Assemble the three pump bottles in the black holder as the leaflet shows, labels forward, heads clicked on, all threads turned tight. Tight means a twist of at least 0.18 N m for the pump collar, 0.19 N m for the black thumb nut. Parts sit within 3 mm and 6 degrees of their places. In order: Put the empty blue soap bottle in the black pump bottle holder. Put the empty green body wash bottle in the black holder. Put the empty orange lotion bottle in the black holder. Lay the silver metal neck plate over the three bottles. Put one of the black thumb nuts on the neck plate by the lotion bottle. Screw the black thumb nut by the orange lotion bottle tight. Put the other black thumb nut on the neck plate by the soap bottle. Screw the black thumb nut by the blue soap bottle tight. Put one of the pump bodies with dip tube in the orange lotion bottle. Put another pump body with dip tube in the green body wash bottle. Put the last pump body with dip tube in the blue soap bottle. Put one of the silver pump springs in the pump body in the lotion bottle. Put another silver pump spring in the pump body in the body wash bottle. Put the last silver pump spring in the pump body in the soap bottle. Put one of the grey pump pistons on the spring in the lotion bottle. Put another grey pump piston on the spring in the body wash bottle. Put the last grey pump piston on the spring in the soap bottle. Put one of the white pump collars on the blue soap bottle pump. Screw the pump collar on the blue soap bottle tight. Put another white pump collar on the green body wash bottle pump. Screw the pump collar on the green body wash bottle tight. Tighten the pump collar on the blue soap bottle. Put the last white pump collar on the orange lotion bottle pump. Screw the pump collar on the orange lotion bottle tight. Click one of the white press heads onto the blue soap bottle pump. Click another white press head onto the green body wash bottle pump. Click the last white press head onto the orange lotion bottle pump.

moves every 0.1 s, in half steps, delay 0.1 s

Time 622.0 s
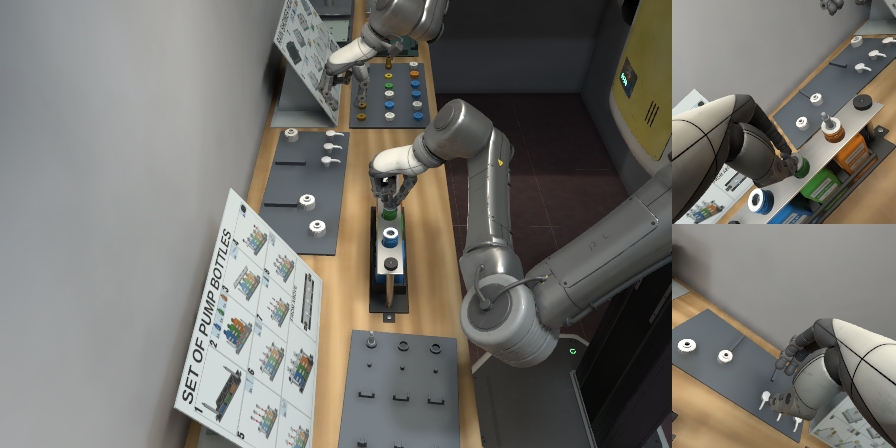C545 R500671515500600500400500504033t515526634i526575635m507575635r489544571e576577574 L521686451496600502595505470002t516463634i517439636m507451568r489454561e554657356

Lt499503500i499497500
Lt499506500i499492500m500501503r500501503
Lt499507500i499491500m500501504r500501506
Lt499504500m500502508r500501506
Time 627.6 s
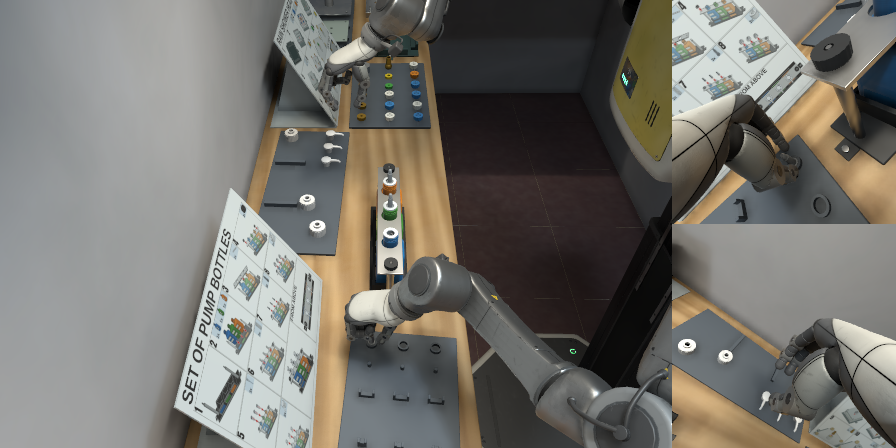C545 R500671515500600500400500504033t515526634i526575635m507575635r489544571e576577574 L509720394500600500595500470009t516468634i517432636m507453580r489456571e581653313

Lt501496500i501507500
Lt501496500
Lt501496500i501505500
Lt500499500
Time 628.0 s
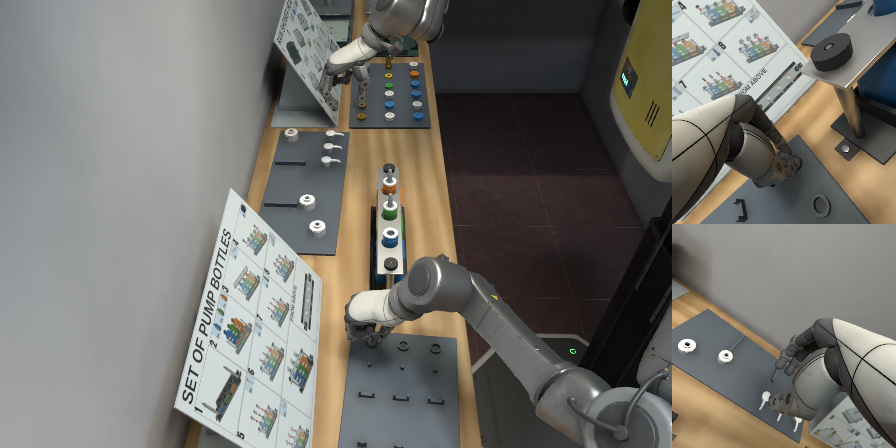C545 R500671515500600500400500504033t515526634i526575635m507575635r489544571e576577574 L509720394500600500595500470001t516463634i517439636m507453580r489456571e581653313

Lt500495498i501507497m500500499r500500499
Lt500492497i501510496m500500496r500500497
L501488498t501491497i501508497
L503470500t501490497i501508497m500500496r500500497
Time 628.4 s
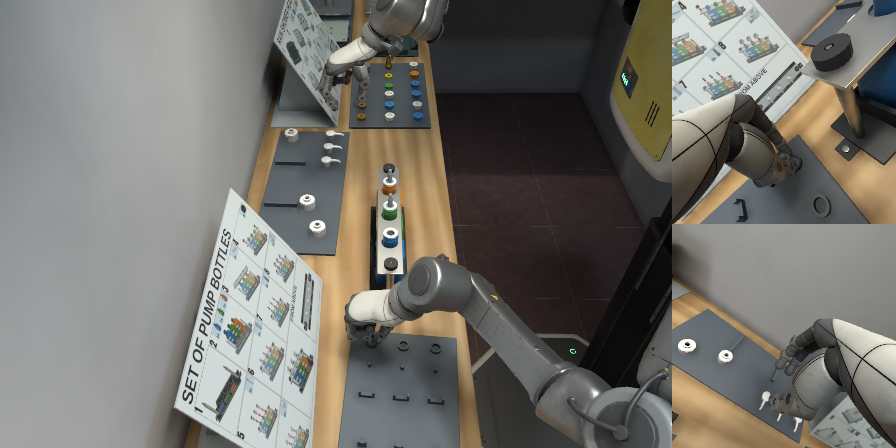C545 R500671515500600500400500504033t515526634i526575635m507575635r489544571e576577574 L509720394500600500595500470000t516463634i518442635m507453579r489456570e581653313

L503444503t501491498m500500497r500500497
L505418510t501491498m500500497r500500497
L507402519t501491498m500500497r500500497e464462493
L511400533500500500500e455466504
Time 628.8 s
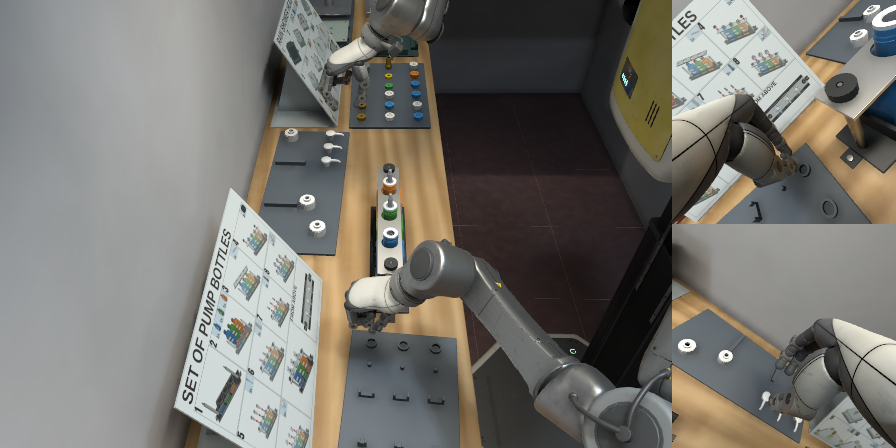C545 R500671515500600500400500504033t515526634i526575635m507575635r489544571e576577574 L509706395499600500595501470000t516462634i518441635m507453573r489456565e577647310

L515408550t501492497m500500497r500499497e452480520
L521420565500500500500e449494538
L525432579500500503500t501492497m500500497r500499497e447508557
L527446589500500503500e445518571
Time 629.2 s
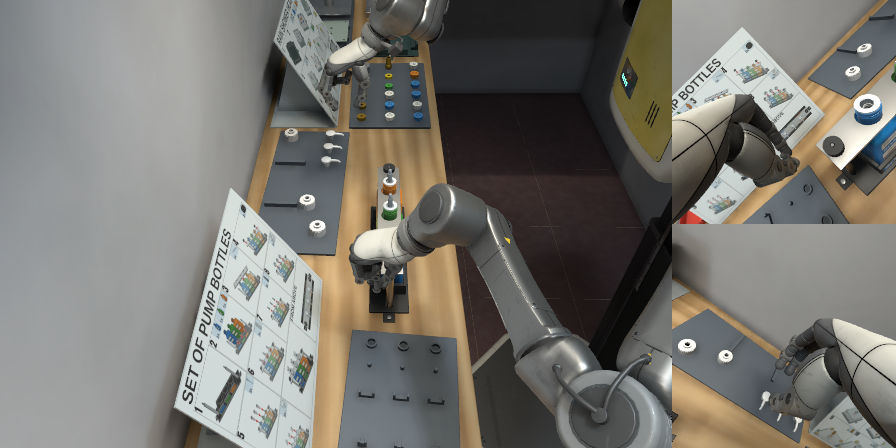C545 R500671515500600500400500504033t515526634i526575635m507575635r489544571e576577574 L512689405499600501595502470000t516462634i518441635m507453571r489455562e570645314

L531460594500500503500t501492498m500499498r500499498e446522583
L531472597500500503500
L525490582
L517512551502500501500
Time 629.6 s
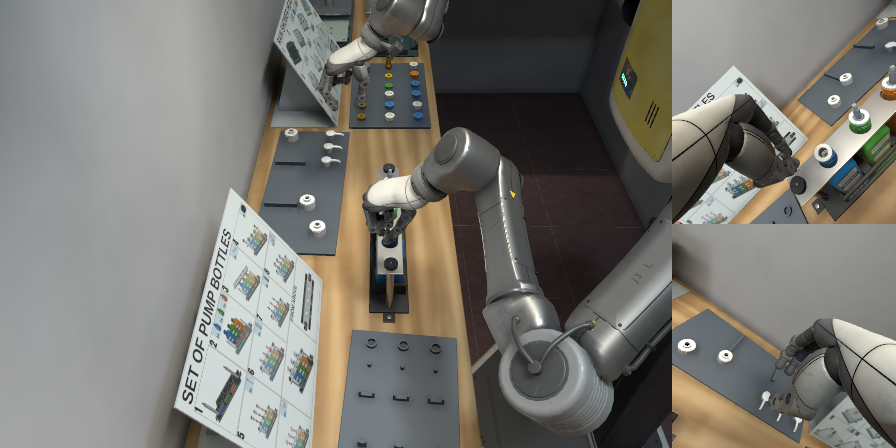C545 R500671515500600500400500504033t515526634i526575635m507575635r489544571e576577574 L518680428496600501595504470000t516462634i518441635m507452568r489454560e557651335

L510518522
L506508505
hold
hold
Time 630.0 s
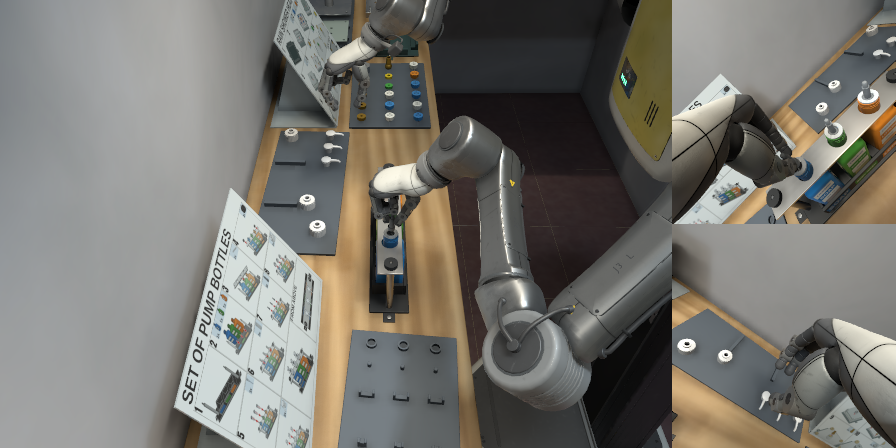C545 R500671515500600500400500504033t515526634i526575635m507575635r489544571e576577574 L520682433496600502595505470000t516462634i518441635m507452568r489454560e558653338

L501500498
hold
hold
L502500494
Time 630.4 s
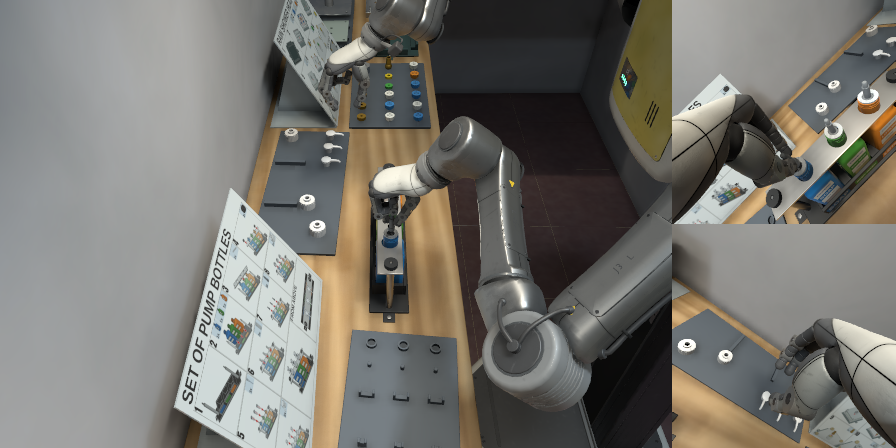C545 R500671516500600500400500504033t515526634i526575635m507575635r489544571e576577574 L520682433496600502595505470000t516462634i518441635m507452568r489454560e558653338

hold
hold
hold
L500506500500500497500
